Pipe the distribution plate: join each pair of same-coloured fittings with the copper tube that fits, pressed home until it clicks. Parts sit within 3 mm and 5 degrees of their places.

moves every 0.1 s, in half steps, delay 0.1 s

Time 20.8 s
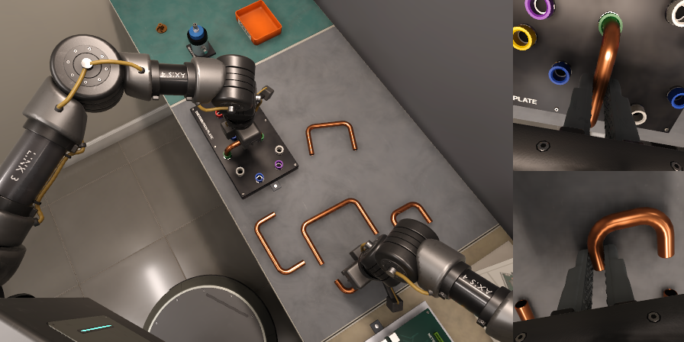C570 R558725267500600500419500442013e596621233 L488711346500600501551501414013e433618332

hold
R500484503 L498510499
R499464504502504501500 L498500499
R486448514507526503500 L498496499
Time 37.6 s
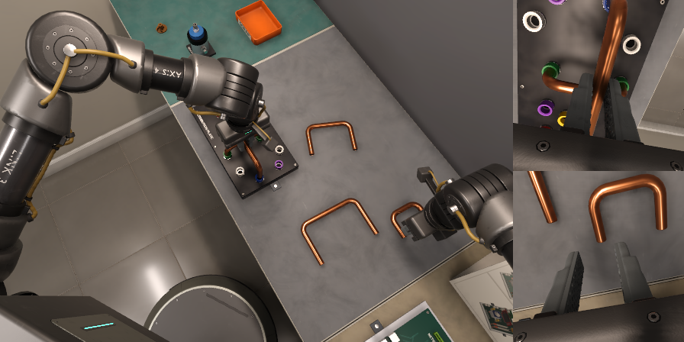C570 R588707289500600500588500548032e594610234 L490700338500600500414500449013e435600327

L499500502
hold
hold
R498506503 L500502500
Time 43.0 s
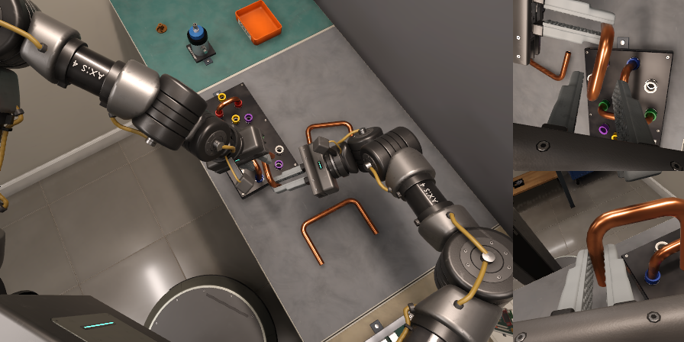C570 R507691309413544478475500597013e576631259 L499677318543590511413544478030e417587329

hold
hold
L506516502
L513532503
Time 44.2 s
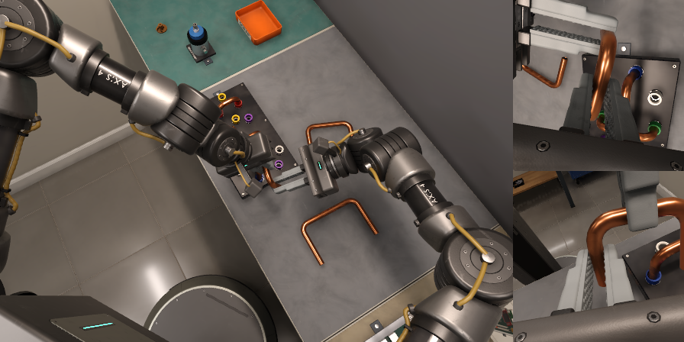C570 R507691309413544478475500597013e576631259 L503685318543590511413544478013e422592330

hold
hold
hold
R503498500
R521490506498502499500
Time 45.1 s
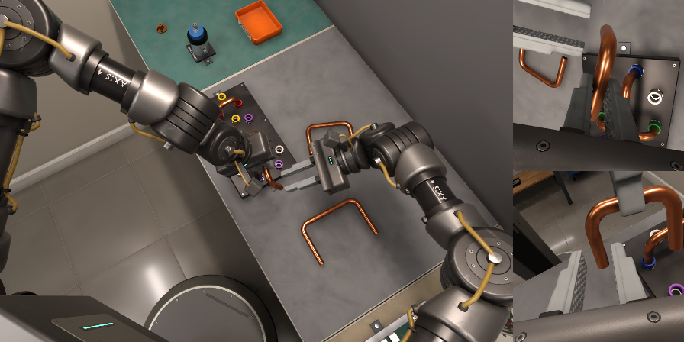C570 R516689313416552483485510598026e576624259 L502684320542590511413543477013e421592330

R534520547470546451500 L462486580493492515500
R528526548473550453500 L453484598489488520500
R525528548477554456500 L451486607490484522500e490486497
R525528546480558458500 L450496611490484525500e507492495
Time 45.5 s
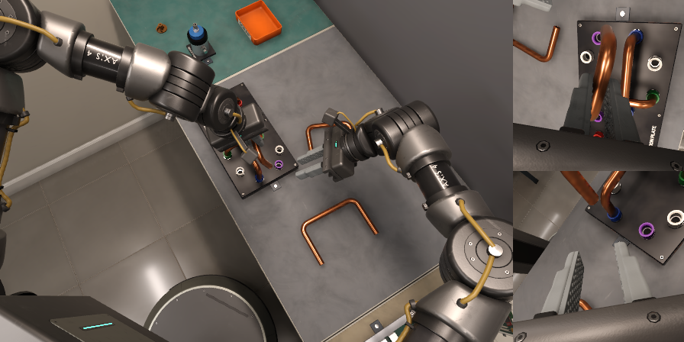C570 R522692321432573493520527594032e572620262 L496682334533594508411534470013e416591331

R523528544481560459500 L450506611492484527500e527506496
R521528545486560463500 L451524607492484527500e538528500
R519530546490562464500 L452538605493484525500e549552503
R521530547495564465500e470500522 L458550592494486521500e552570506
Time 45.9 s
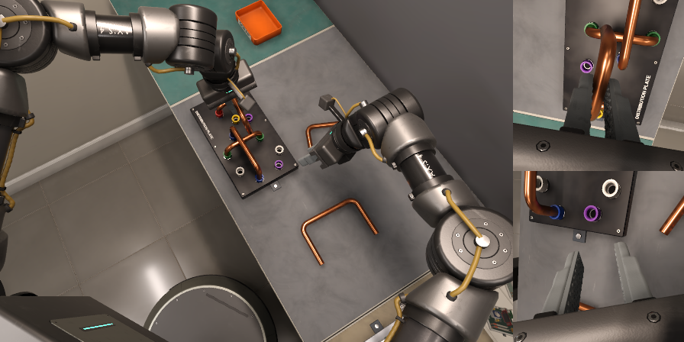C570 R527698331455589506564527572032e568620265 L485683357514599503410514458013e420593331

R523528549498566468500e463502524 L467556573498488516500e553578504
R521526550502564471500e458508528 L476556550498492512500e548572500
R519526546506558477500 L485552529500496510500
R515520535505542484500 L493540512501498506500
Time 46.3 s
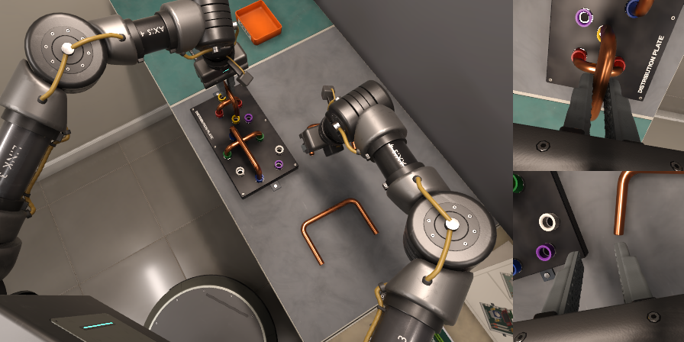C570 R531704341483597519594510534032e560621271 L478694373502600500413502450013e431608331

R511514524504526488500 L498528503
R506506512502512494500
hold
hold
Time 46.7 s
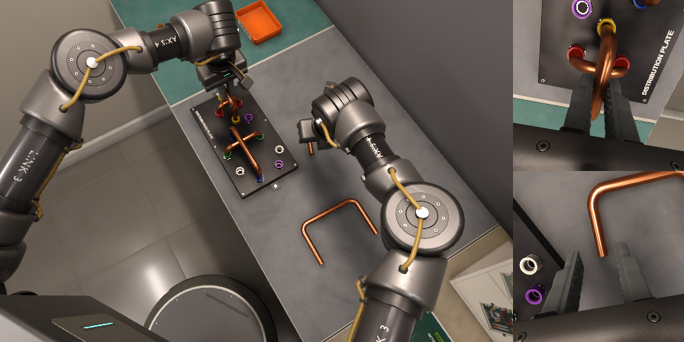C570 R534708347497597524599500513032e554623274 L477700375500600500414500449013e434613331

L501500498
hold
hold
R498506506 L500504500
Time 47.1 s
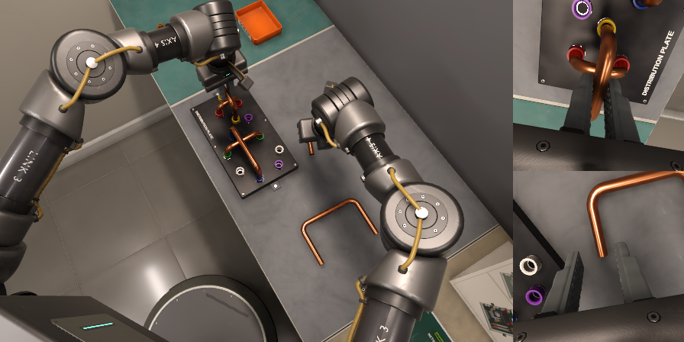C570 R534708347497597524599500513032e554623274 L477700374500600500414500449013e434613331

R497514513 L497506500
R495528522 L497508500
R496540527 L499508502
R494552526 L500508500
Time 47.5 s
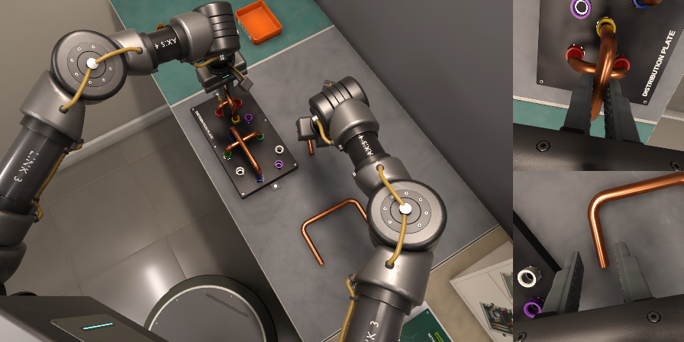C570 R533712350496597524599501513032e550626276 L476702374500600500414500449013e434614331

R497554520 L500506500
R499548514 L501504498
R498540512501500498468 L501504498
R499526507 L500504500
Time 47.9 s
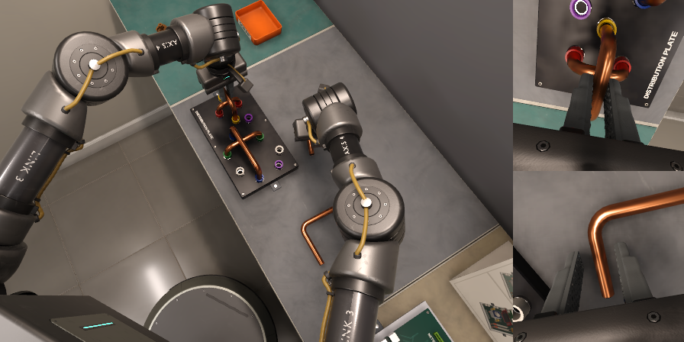C570 R533722354497597524599500513032e541634279 L476703375500600500414500449013e434615331

R499512502 L500504500
hold
R500502500 L500502500
hold
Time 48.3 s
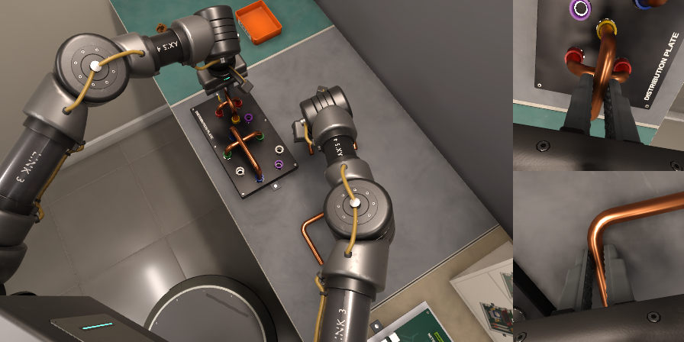C570 R533724355497597524599500513013e538637280 L477704374500600500414500449013e434615331

hold
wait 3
L500506500
L500512500
L500516500
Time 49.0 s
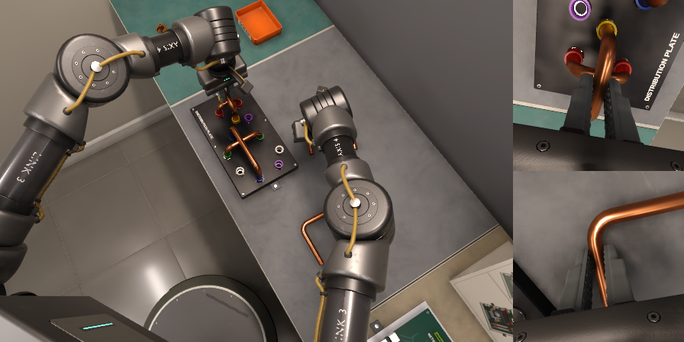C570 R533724355497597524599500513013e538637280 L476705374500600500414500449013e434616331

L500516500
L500520500
L500524500499500502500
hold
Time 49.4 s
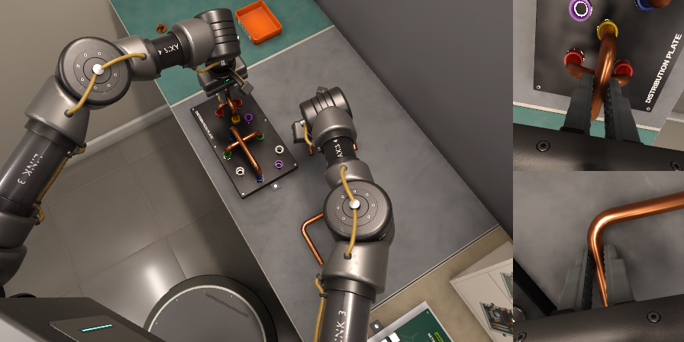C570 R532724354497597524599500513013e538637280 L477705374500600501414501449013e434617331

hold
hold
R501496506 L499510502
R502486504 L499500502
R500468500500496503500 L499496502
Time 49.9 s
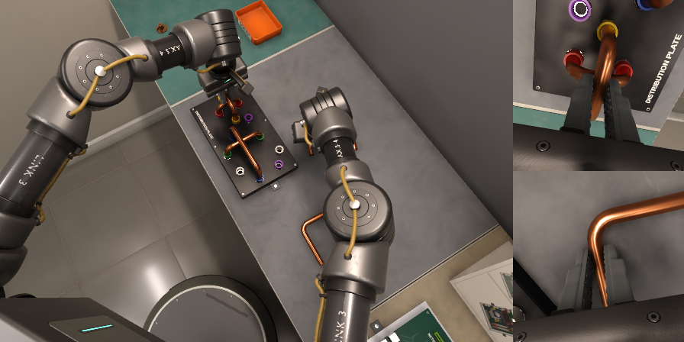C570 R532724354497597524599500513013e538637280 L477706374500600500414500449013e435617331

R497452495500490503500 L499496502500500500511
R489446478501480506500
R479446463501472511500e571450472 L500496500
R475452452502464514500
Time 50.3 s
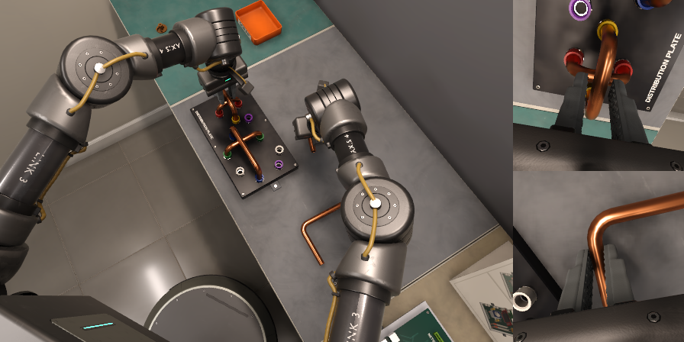C570 R531715352492597524597503522013e550628276 L476705375500600500414500449024e435616331

R474458446504462514500
R472464445506460515500
R471468446506460515500 L498496499
R471472446508460516500 L498478499
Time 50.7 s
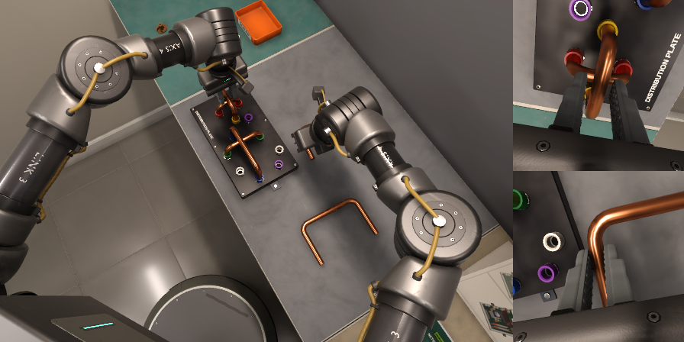C570 R526707343478595523589510545013e561623270 L477705375500600500414500449024e435616331

R470472445510460516500 L499456494500502497500
R471474443510460516500 L507438472498512483500
R471474443513462516500 L514428444495524468506
R471474443515462517500e547498458 L517432421497532456500
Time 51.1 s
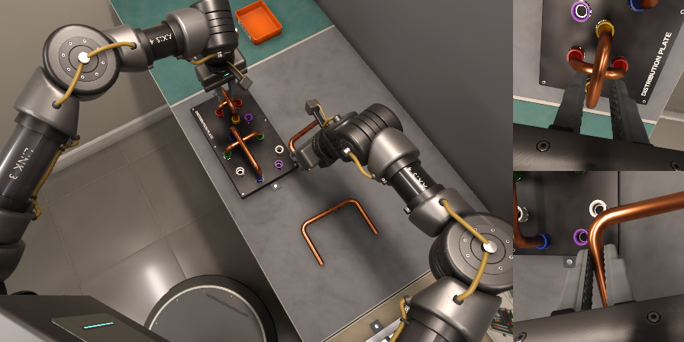C570 R521701332461590521571515569013e572622262 L477698372504600499412503452024e429610333

R470474445515462517500 L518446410497534452500
R472474445518464517500 L522460405500534449500
R472474445518466517500 L524466406501532447500
R474476443518468517500 L525470408505532445500
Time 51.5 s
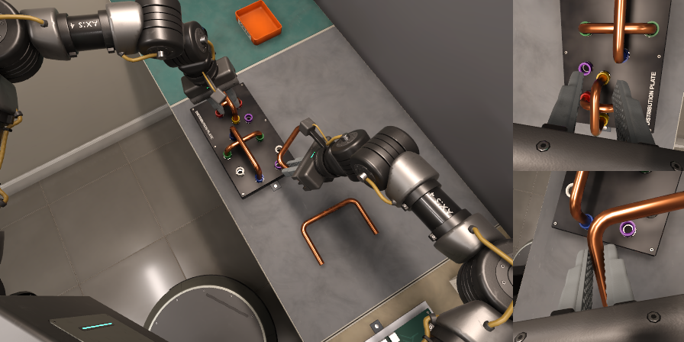C570 R514696320446582518548512587013e581622254 L481686355535593494409532473030e400606338

R474476446516470515500 L525470405508530445500
R476476450516476512500 L526474403511528445500
R478478457514480511500 L531476404513526449500
R485484465511484509500 L538486410512522453500
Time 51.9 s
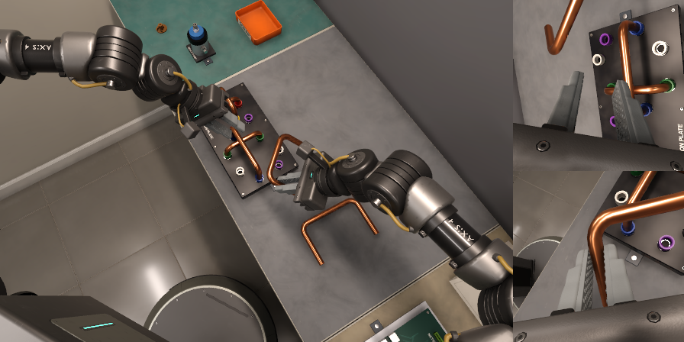C570 R509691309435574515528505596013e588624246 L486680336565575489424565495030e380615339

R488488473508488506500e512500484 L544494423511516460500e490558503
R492492481505494504500e509496489 L539504452507510472500e506544505
R494496488503496502500e508496493 L527510476504506485500
L515508491
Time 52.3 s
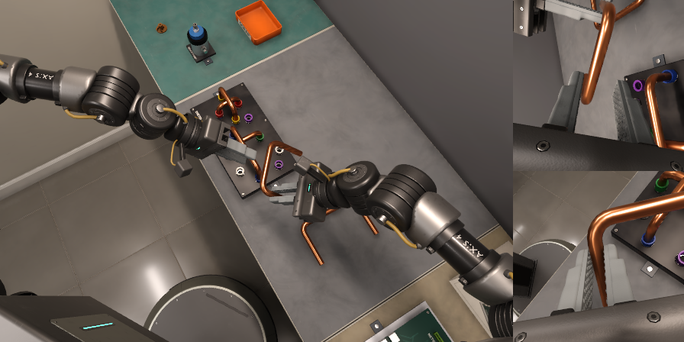C570 R506688303430570514519500598013e591625242 L494678320582555485445583509030e377626339

R498498499 L505502497500500497500
hold
L500500500
hold
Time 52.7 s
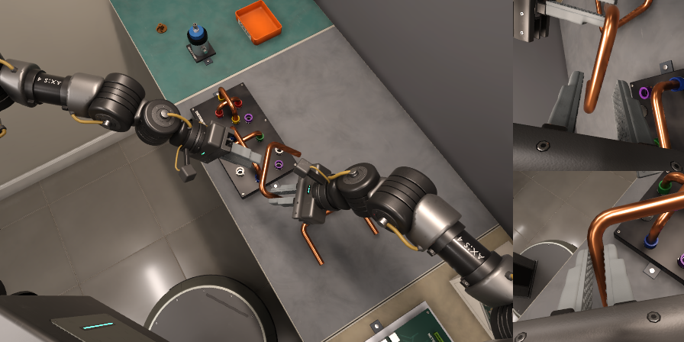C570 R506688302429570513519500598013e591624242 L496679319583553484448585510030e378629339

L508506499
L522514495
L531520494
L529520492
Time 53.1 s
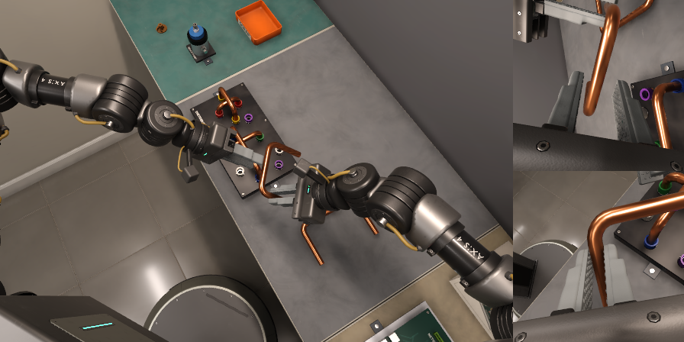C570 R506688302429570513519500598013e591624242 L498680319583553484448585510030e380630339

L522516495
L514510496
L507504498500500500470
hold
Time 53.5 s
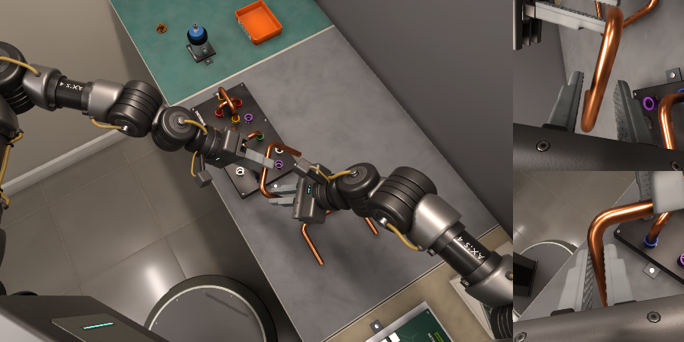C570 R506688302429570513519500598013e591624242 L503684318583553484448585509030e385632340

hold
hold
hold
hold
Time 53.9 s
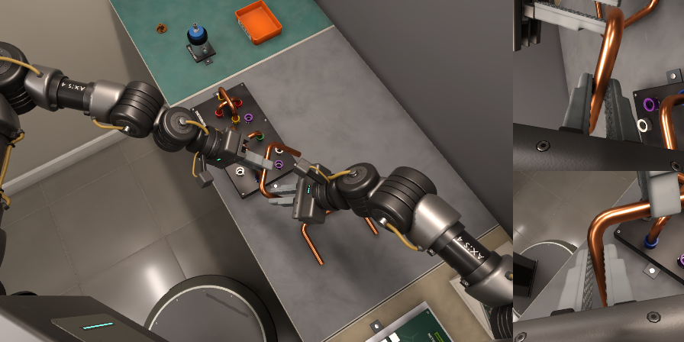C570 R506688302429570513519500598013e591624242 L504684318583553484448585509013e386633340

R501500498500500500513
hold
hold
hold
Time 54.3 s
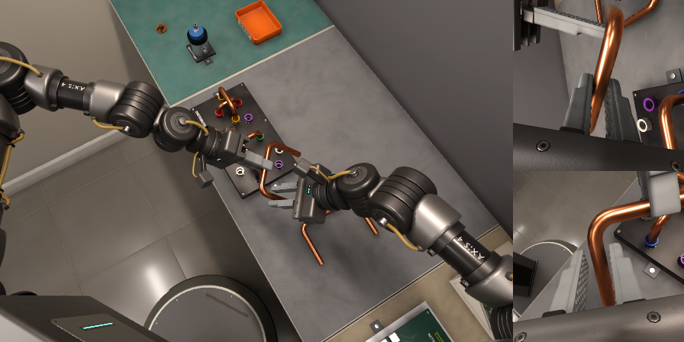C570 R506688302429570513519500598026e591624242 L504684318583553484448585509013e386632340

R503496500
R510488497
R525480494502498494500 L500500503505502504500
R542474492506492487500 L498500512514506511500
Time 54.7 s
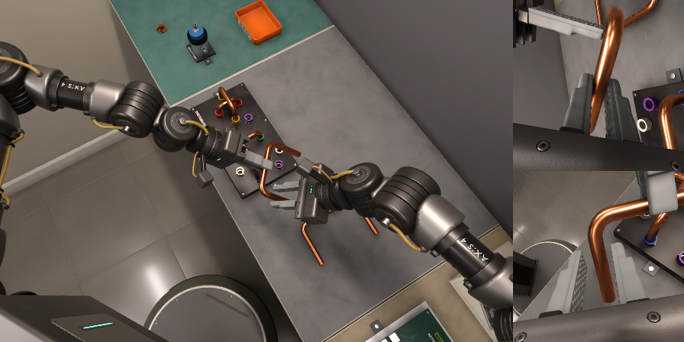C570 R508686301430571514518499598026e592622240 L504684318583554485447584511013e386632340

R557488492510482472506 L498502522523514523500
R567512492512474459500 L496506530534522535500
R565536496513468452500 L495506535538530543500
R558550498510466449500 L491504537539534547500e588398486
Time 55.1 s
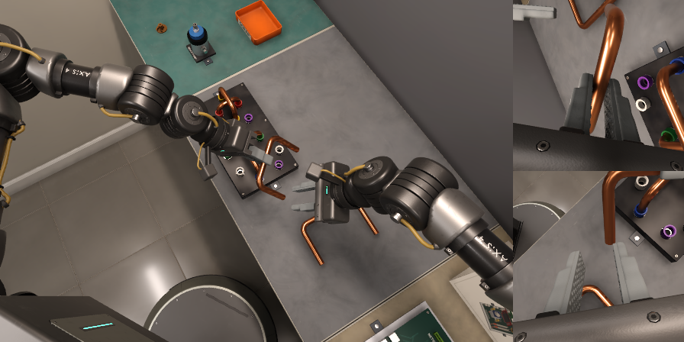C570 R520686300445583510503490599032e591614240 L503685323570570487436570532013e393623341

R552554498508464448500 L490506535535536549500e598404476
R550554499504462450500 L491508534533538549500e606416467
R544550499501466454500 L491512531528540548500
R538546500500470462500 L489516530525542548500
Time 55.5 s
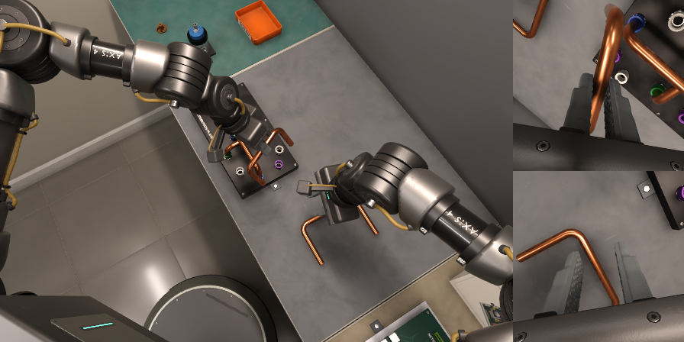C570 R531697300475597504473489596032e583607249 L501687330539592492431535563013e413604336

R533540501499474469500 L490522525521540547500
R528534500499480476500e464494533 L489528517516536544500
R521526499499486482500e474496523 L493528509509528533500
R513516500499492489500 L495526503505516519500
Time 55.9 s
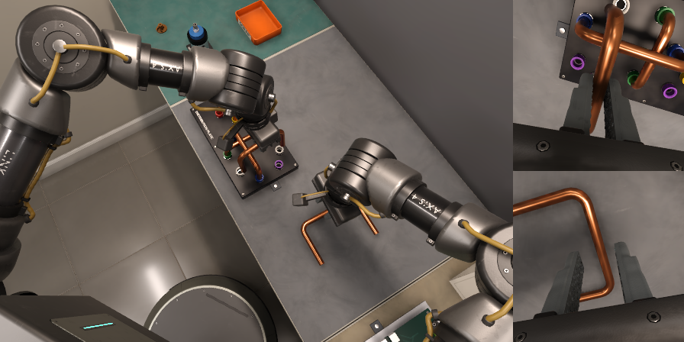C570 R538706300497600501455498589032e573605258 L499692335503600499447502585013e440597324

R506508499498496493500 L497520500
hold
hold
hold
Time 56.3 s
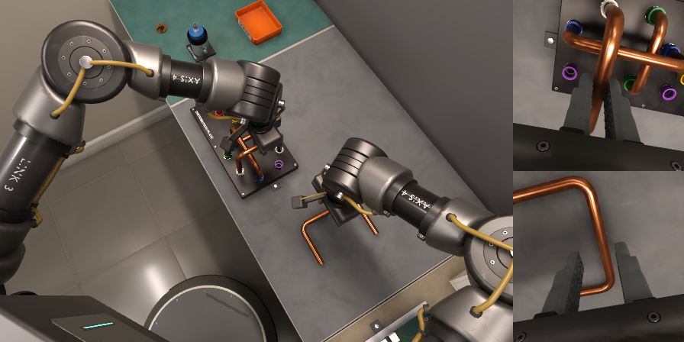C570 R539707300500600500453500588032e572606259 L498695335500600500449500586013e443598323

hold
hold
R496508499 L500504500
R491516495 L498508499502502501500
